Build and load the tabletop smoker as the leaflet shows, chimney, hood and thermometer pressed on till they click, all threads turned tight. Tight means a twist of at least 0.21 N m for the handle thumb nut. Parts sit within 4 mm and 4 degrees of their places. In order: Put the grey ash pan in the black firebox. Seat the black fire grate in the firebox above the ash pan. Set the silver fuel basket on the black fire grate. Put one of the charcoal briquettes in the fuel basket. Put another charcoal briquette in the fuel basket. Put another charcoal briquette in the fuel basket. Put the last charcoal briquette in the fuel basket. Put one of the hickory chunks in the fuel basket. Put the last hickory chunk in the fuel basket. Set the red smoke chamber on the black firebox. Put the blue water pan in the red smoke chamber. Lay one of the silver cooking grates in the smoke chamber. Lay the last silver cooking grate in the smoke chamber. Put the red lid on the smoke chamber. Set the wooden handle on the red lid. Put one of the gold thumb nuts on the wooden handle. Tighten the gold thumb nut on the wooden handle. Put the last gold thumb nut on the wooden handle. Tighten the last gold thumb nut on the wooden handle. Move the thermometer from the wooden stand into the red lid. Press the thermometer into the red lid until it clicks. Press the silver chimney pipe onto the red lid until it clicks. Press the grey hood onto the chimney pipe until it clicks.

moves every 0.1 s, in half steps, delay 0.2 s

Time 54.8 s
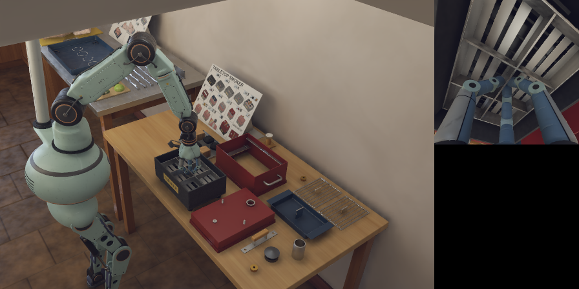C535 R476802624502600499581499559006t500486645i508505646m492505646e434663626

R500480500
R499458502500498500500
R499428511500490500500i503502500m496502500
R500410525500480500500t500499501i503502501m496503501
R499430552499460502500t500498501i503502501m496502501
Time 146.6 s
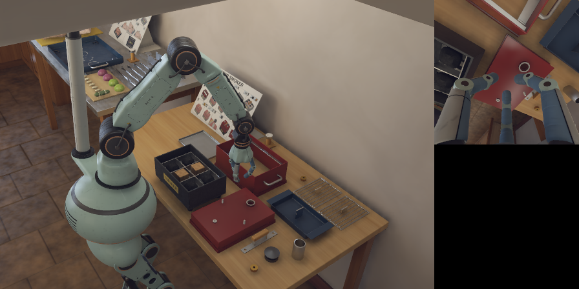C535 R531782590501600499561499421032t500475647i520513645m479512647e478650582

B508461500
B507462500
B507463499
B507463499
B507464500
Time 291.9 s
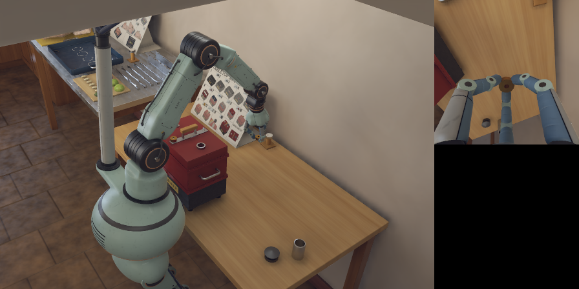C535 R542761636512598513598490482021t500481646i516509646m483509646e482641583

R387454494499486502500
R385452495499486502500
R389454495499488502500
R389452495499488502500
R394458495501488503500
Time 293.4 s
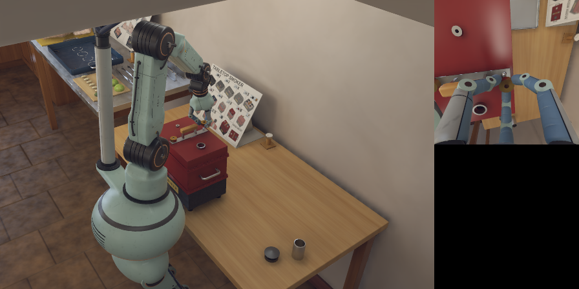C535 R491744633509598515600491501021t500481646i516509646m483509646e455629563

hold
hold
hold
hold
R500504500
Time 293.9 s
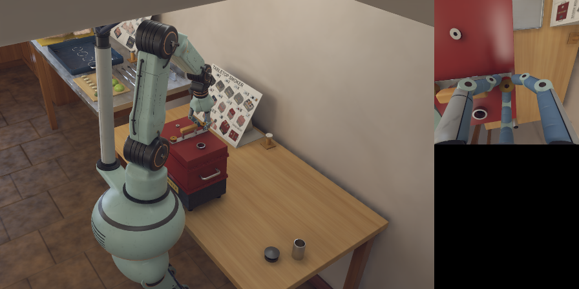C535 R490747634506599512600493501021t500481646i516509646m483510646e456629566

R500506500
R500506500
hold
hold
R497500501
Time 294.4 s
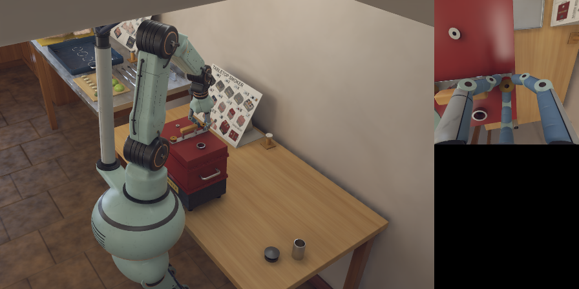C535 R490748634506599512600493501021t500481646i516509646m483510646e457629567

R498500499
R499500497
hold
R501500498
hold
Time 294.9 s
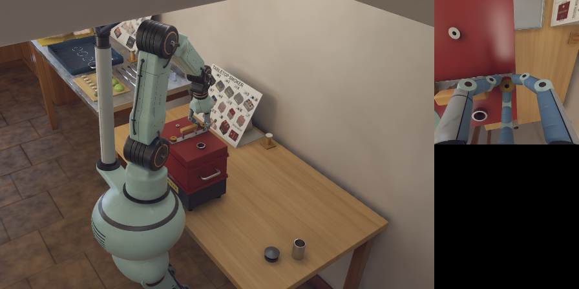C535 R490748634506599513600493501021t500482646i516509646m484510646e457629566

R500502500i487495494m513491493
R499506502
R499510502
R500512500
R500510500t499507497i490495495m511493494
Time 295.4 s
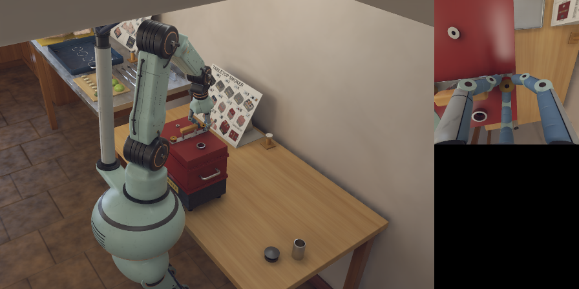C535 R490749634506599513600493501021t500482646i516509646m483509646e457629567

Rt499505498i493497497m510494495
Rt499506498i492496497
R498504499t499507497i490495496m512493494
Rt499508496i489494494m513492493
Rt500507497i491495496m510494495
R500502500t500502500i497498499m503498499
R500498500t500498500i501501500m499500500
R498486499t500497500i502502500m498501500
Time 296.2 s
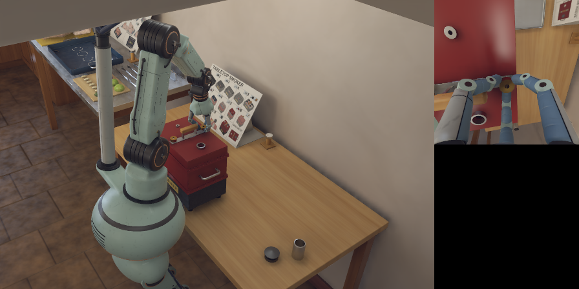C535 R490750634507599513600493501022t500481646i516509646m483510646e457630568

R498474499497500501500i502501500
R500466500485500508500
R502470501476500512500i502501500
R503482504481500510500t500499500
Rt500499501m499501501
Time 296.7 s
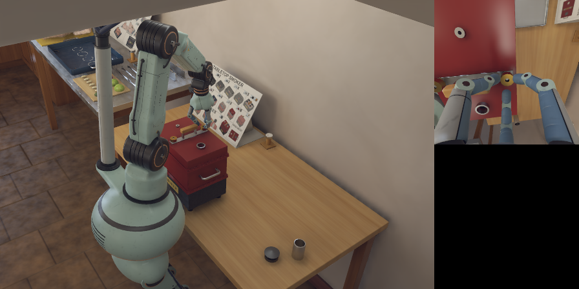C535 R490743633501600501600499502028t500478646i519511646m481511646e458630568

Rt500499501
hold
Rt500499500
hold
R500500500500474500500t500505500i496498500m505497500
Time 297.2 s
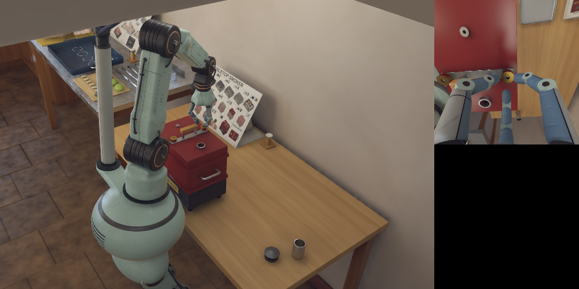C535 R490743633500600499600500502030t500477647i520512646m480512647e458630570

R500500500500428500500t500505500
R500500500500394500500t500505500m505497500
R500500500500386500500t500505500i496498500m505497500
R500500500500384500500t500505500i496498500m505497500
R500500500500384500500t500505500i496498500m505497500
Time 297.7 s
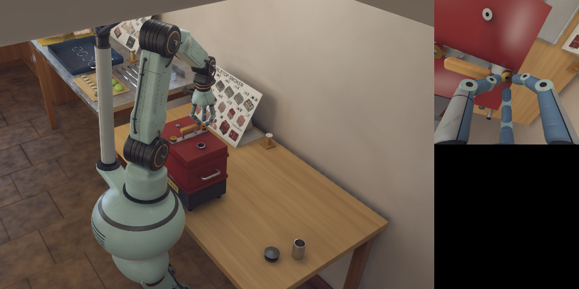C535 R490743633501600499577500564019t500483647i516510646m485508647e458630570

R500500500500384500500t500505500i496497500m505497500
R500500500500384500500t500505500i496497500m505497500
R500500500500384500500t500505500i496497500m505497499
R502500501500384500500t500505500i496497500m505497499
R502500501500382500500t500505500i496498500
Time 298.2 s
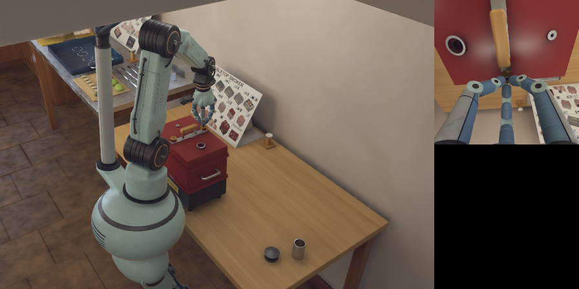C535 R490743633501600500480500598004t500491647i510506647m493504647e458630569

R500500500498384499500i496498500
R500500500498386499500t500502499m502499499
R500500500500384500500t500506497i494497497m507496496
R501500498500384500500m507495496
R501500498500382500500
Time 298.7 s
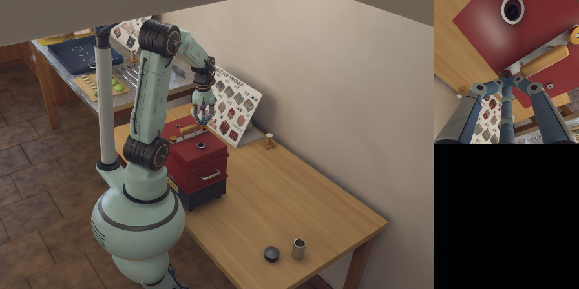C535 R490743633501600500404501528000t500493647i507504648m494504648e458630570

R500506500500384500500i495497497
R500514500500384500500
R500522500498410499500
R500524500500458500500
R500520500500514500500
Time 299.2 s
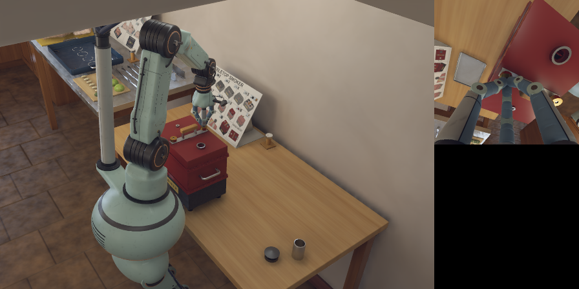C535 R490746633501600500426501433000t500494647i507504647m494504647e459631571

R500518500500570500500t500507497i493495496m508494496
R500518500500604500500t500511494i488493492m513491492
R500518500500616500500t500513493i485491490m515490490
R501518498500620500500
R501516498499618502500
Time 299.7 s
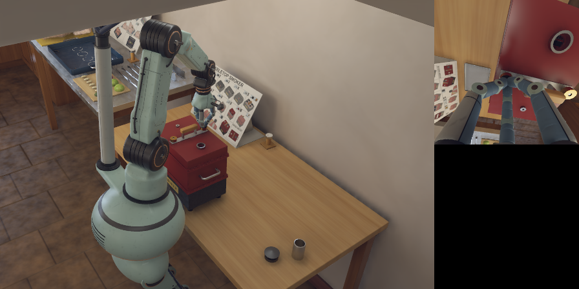C535 R490747634502600501401502487000t500495647i507504646m495505646e459631571

R499516497499618502500i486492491
R499516497500618500500
R496516498500620500500
R498516499500620500500t500511494
R498516499500618500500
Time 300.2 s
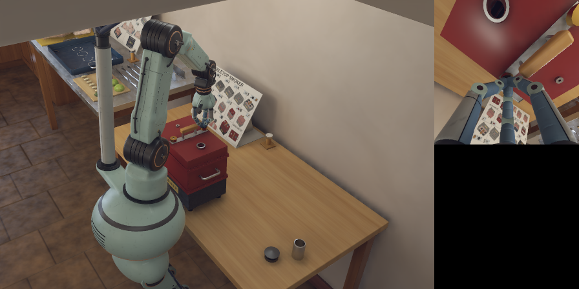C535 R490747633501600501442500581000t500495646i507503646m496505646e459631572

R498516499500618500500
R498516499502620501500
R500516500502618501500
R500516500499618502500
R500516500499616502500
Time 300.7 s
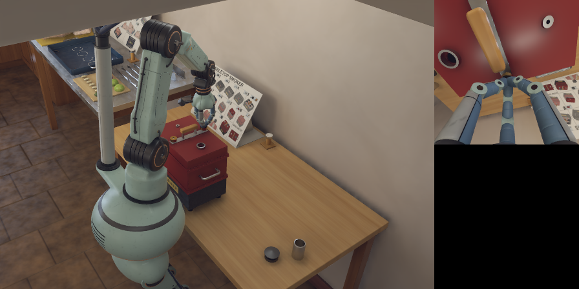C535 R490747633502600501544499590000t500495646i507503646m496506646e459631571

R500516500502616501500
R500516500502618501500
R502516501500618500500
R502516501500620500500
R503516499500616500500
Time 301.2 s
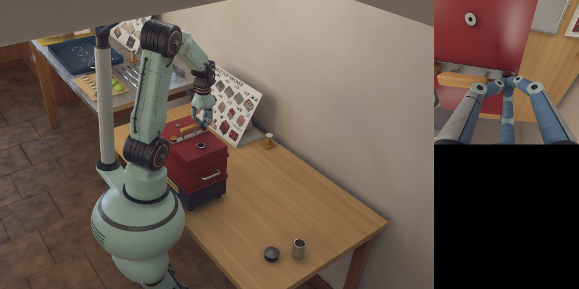C535 R490747633501600500600499503000t500495646i507503646m496505646e459631572

R503516499500616500500
R503516499500616500500
R503516499500618500500
R503516499500620500500
R502516496500618500500
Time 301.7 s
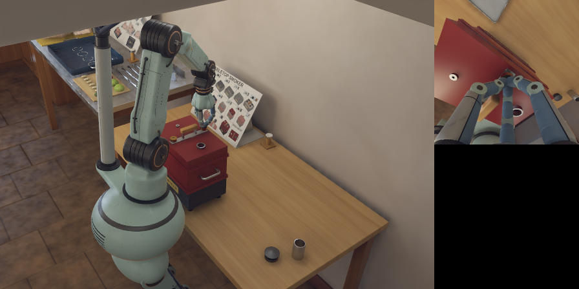C535 R490747634501600501551500414000t500495646i507503646m496505646e459631572

R502516496498594499500
R501516498498548499500
hold
hold
R499506497
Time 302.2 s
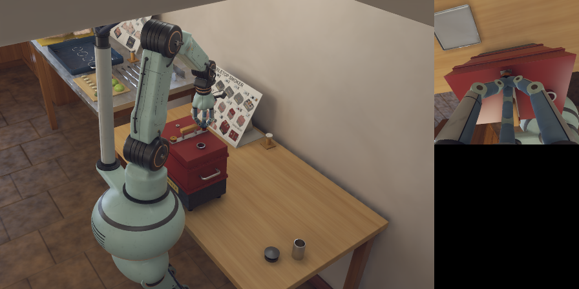C535 R490747634501600501491501400000t500495646i507503646m496505646e459631572

R499496497498494499500
R501494498498454499500
R501496498500412500500
R500498500500390500500
R500500500500386500500
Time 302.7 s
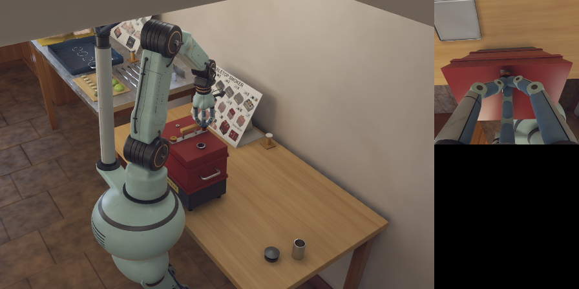C535 R490746633501600500524500403000t500494647i507503646m496505647e459631571

R500500500500386500500
R500500500500386500500
R500500500498386499500
R500500500498386499500t500506497i493497496m507494496
R500500500500386500500t500504498i495499498m504496498
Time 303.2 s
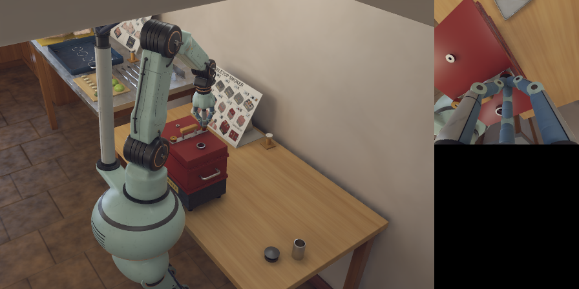C535 R490746633501600500597499475000t500494647i507503646m496505647e459631571

R498500499499386502500i496499498
R498502499497386501500t500504498
R500502500498386499500
R500500500500386500500
R500500500499386502500
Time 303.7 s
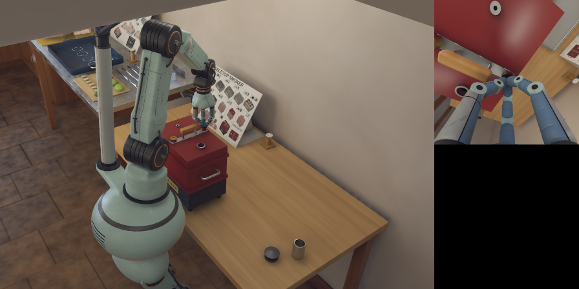C535 R490746633502600500568499573000t500494647i508504647m495505647e459631571

R500500500499388502500
R500500500498384499500
R500500500498384499500
R500502500500386500500m505496497
R500502500499386502500
